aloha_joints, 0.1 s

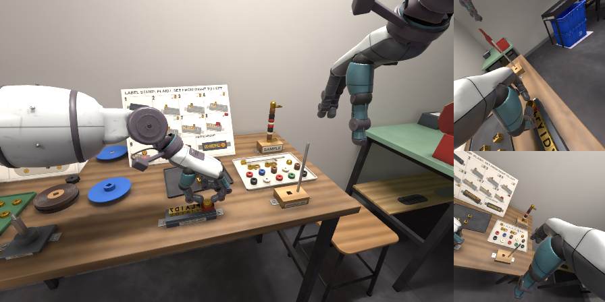R joints 136 58 -67 122 -102 97 -120, 659 -217 283, 0 0 -100, 100 0 0, 119, tips 21 -14 152, 30 130 154, 6 130 155. L joints 141 49 -109 111 116 -44 -31, 676 65 45, 1 -5 -100, -15 99 -5, 7, tips 24 -38 133, 27 -75 135, 9 -56 79. Torso joints 287. Camera 267 3 424, 88 2 -48, 3 -100 0
[2.466, 0.860, -1.897, 1.943, 2.031, -0.765, -0.545, 0.06, 0.024, -0.038, 0.133, 0.027, -0.075, 0.135, 0.009, -0.056, 0.079, 2.372, 1.016, -1.166, 2.125, -1.780, 1.693, -2.096, 1.00, 0.021, -0.014, 0.152, 0.030, 0.130, 0.154, 0.006, 0.130, 0.155, 0.287]

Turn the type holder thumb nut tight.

[2.352, 0.805, -1.769, 1.817, 2.214, -1.000, -0.962, 0.00, 0.025, -0.045, 0.130, 0.028, -0.067, 0.131, 0.009, -0.056, 0.079, 2.369, 1.017, -1.167, 2.125, -1.780, 1.691, -2.096, 1.00, 0.021, -0.014, 0.152, 0.030, 0.130, 0.154, 0.006, 0.130, 0.155, 0.288]
